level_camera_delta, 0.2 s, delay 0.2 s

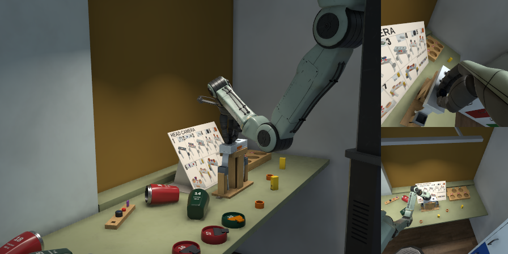R 168 302 1587, -1 100 0, 60 0 80, 19, tips 20 35 149, 31 73 150, 9 73 150, -13 51 68. Base. Camera 1327, 0 16 99, 100 1 0

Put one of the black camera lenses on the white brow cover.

R500501500500474499504t500498500i500503500m500502500r500500500 B500500500
